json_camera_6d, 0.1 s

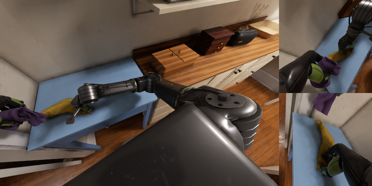R -303 94 526, -3 54 84, -95 -28 14, 29, tips 15 25 124, 21 69 126, 4 69 126, -12 69 122, -28 71 110. L -427 85 339, 0 55 84, -2 84 -55, 15, tips 15 -28 124, 21 -58 126, 4 -59 125, -12 -53 122, -28 -54 109. Base. Camera 641, 0 -55 -84
{"right": {"position": [-0.303, 0.094, 0.526], "rotation": [-0.315, 0.794, -0.520, -0.948, -0.282, 0.144], "gripper": 0.029, "thumb": [0.015, 0.025, 0.124], "index": [0.021, 0.069, 0.126], "middle": [0.004, 0.069, 0.126], "ring": [-0.012, 0.069, 0.122], "little": [-0.028, 0.071, 0.110]}, "left": {"position": [-0.427, 0.085, 0.339], "rotation": [1.000, 0.020, -0.007, -0.021, 0.836, -0.548], "gripper": 0.015, "thumb": [0.015, -0.028, 0.124], "index": [0.021, -0.058, 0.126], "middle": [0.004, -0.059, 0.125], "ring": [-0.012, -0.053, 0.122], "little": [-0.028, -0.054, 0.109]}, "base": [0.000, 0.000, 0.000]}

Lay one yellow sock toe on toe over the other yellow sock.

{"right": {"position": [-0.306, 0.093, 0.528], "rotation": [-0.315, 0.794, -0.520, -0.949, -0.280, 0.147], "gripper": 0.020, "thumb": [0.015, 0.030, 0.124], "index": [0.021, 0.063, 0.126], "middle": [0.004, 0.063, 0.126], "ring": [-0.012, 0.064, 0.122], "little": [-0.028, 0.066, 0.110]}, "left": {"position": [-0.427, 0.085, 0.339], "rotation": [1.000, 0.020, -0.007, -0.020, 0.836, -0.548], "gripper": 0.012, "thumb": [0.015, -0.030, 0.124], "index": [0.021, -0.056, 0.125], "middle": [0.004, -0.058, 0.125], "ring": [-0.012, -0.052, 0.122], "little": [-0.028, -0.053, 0.109]}, "base": [0.000, 0.000, 0.000]}
